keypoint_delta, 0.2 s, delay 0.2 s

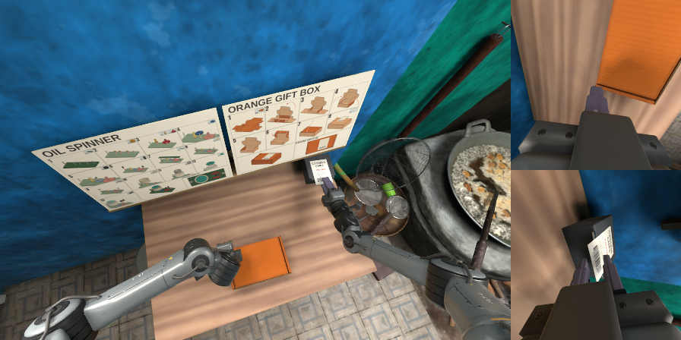R 301 912 347, -14 42 90, -6 -91 42, 27. L -92 851 61, -5 96 26, 24 26 -93, 0. Base. Head -12 66. Camera 1843, 0 91 41, 100 0 0

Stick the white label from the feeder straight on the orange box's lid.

R498496508500492503501507496 L500500500501501496498499504 B500500500
